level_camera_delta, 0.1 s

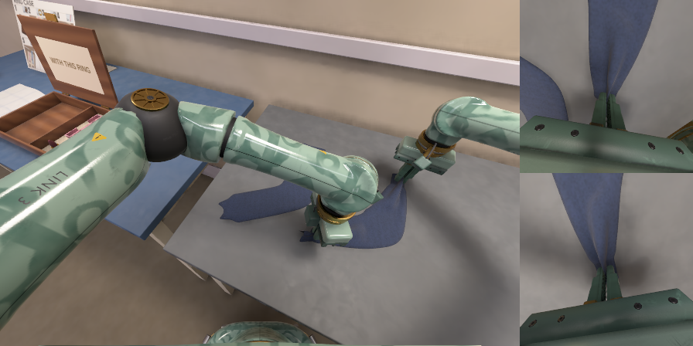R 408 461 343, 0 100 0, -86 0 51, 4. L 138 461 180, 0 100 0, 4 0 -100, 4. Base. Head 0 52. Camera 485, 0 79 62, 100 0 0

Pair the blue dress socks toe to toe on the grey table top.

R492447507500499500502 L493449506500500500502 B500500500 E501501
